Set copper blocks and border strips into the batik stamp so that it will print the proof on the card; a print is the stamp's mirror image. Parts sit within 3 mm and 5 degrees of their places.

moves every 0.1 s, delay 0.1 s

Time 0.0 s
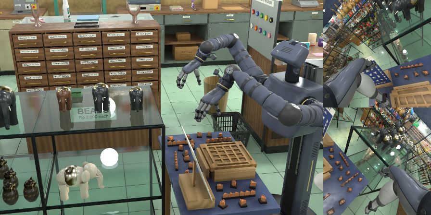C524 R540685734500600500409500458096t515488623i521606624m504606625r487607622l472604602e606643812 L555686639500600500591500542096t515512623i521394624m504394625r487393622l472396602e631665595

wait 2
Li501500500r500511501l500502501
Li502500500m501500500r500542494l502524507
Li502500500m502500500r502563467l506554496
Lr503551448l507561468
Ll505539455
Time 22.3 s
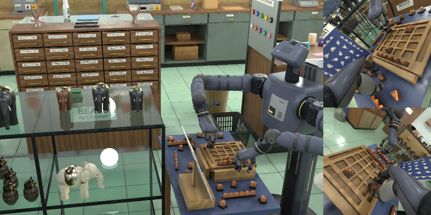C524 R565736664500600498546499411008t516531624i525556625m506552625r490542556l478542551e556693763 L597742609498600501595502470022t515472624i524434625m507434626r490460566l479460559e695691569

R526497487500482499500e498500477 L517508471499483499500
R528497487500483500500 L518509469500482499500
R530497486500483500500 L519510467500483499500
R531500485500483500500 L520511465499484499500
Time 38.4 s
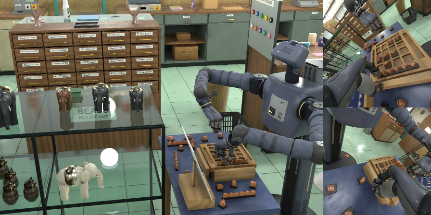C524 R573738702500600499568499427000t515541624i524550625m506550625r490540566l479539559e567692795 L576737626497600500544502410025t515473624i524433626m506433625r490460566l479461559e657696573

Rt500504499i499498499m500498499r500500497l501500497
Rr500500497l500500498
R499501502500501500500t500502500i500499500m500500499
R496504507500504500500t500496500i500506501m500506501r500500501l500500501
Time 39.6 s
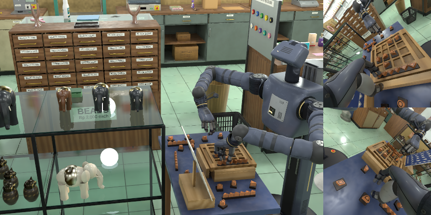C524 R565747715500600500533500406022t515528624i524565626m507566625r490540566l479539560e580694811 L576737626497600500544502410025t515473624i524433626m506433625r490460566l479461559e657696573

R491513514500512500500
R495512510500508500500
R497509505501504501500
hold
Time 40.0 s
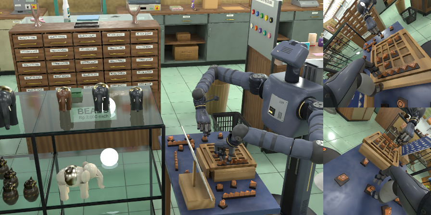C524 R562752720500600500520500402022t515528624i524565626m507566625r490540566l479539560e584694815 L576737626497600500544502410025t515473624i524433626m506433625r490460566l479461559e657696573

R500501500500500500500
hold
hold
R500508501t500506500i500494500m500496500
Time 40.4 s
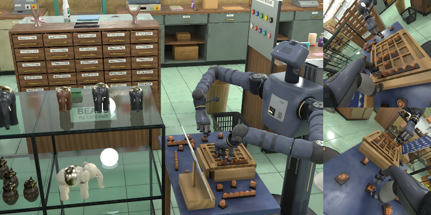C524 R562752720500600500520500402022t515528624i524565626m507566625r490540566l479539560e584694815 L576737626497600500544502410025t515473624i524433626m506433625r490460566l479461559e657696573

R500515501500501500500
R500513500i500494500m500496500
R500506500500500500500t500505500i500494500m500495500
R500502500i500494500
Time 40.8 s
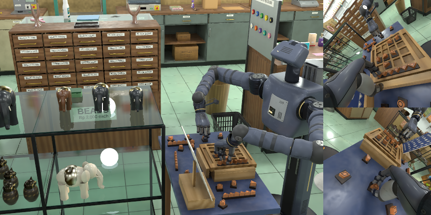C524 R562757720500600500519500402011t515534625i524559626m507561625r490540566l479539560e584695815 L576737626497600500544501410025t515473624i524433626m506433625r490460566l479461559e657696573

Rt500499500i499499499m500495500
Rt500503499i499496499m500499500
Rt501509497i499495498m500499499r500500499l500500499
Rt501513496i499493498m499498498r500500497l501500497
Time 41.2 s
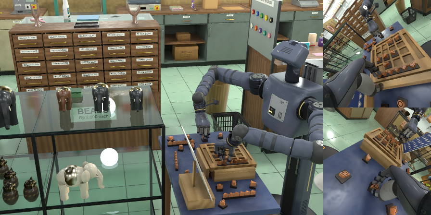C524 R562757720500600500520500402009t515534625i524557626m507559625r490540566l479539559e584695815 L576737626497600500544502410025t515473624i524433626m506433625r490460566l479461559e657696573

R500498500t501511497i499495498
R500491500500499500500r500500497l501501497
R501482498500497500500i499494498r500500497l501500497
R505474492500491500500m500496499l500500498
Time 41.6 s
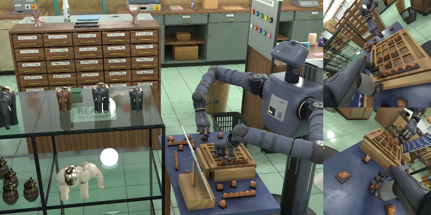C524 R562754720500600500521500402008t514535624i525557626m506559625r490540562l479540556e584695815 L576737626497600500544501410025t515473624i524433626m506433625r490460566l479461559e657696573

R510469485500486500500t502509497r500500497l500500498e485491487
R513474480500483500500t502510497i498493498l500500498e481493481
R515482476500482500500m500496498r500501497l500501498e478497477
R516490475500482499500t502511497l500501498
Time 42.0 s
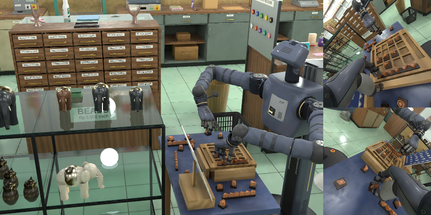C524 R567743711500600500544500410008t514535624i525557626m506559625r491540559l479540553e576692807 L576737626497600500544501410025t515473624i524433626m506433625r490460566l479461559e657695573

R515492476500482499500
R515493477500482500500m500496498r499501499l500501499
R514493477499482500500
R514494478499482499500
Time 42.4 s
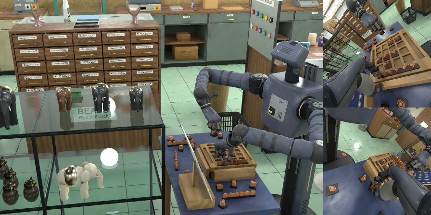C524 R574740701500600499567499426008t514535624i525557626m506559625r490542557l478541552e567693795 L576737626497600500544501410025t515473624i524433626m506433625r490460566l479461559e657695573

R513495478500482500500r500501499l500501499
R513494478500482500500e484496465
R514493479500482500500
R514493479500482500500
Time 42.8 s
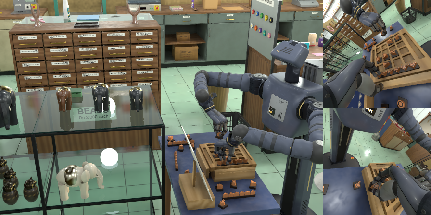C524 R579737692501600499584499447008t514535624i525557626m506559625r490542556l478542551e560692780 L576737626497600500544501410025t515473624i524433626m506433625r490460566l479461559e657696573

R514494479500482500500
R514494478500482499500
R514494478500482499500
R514494477500482500500
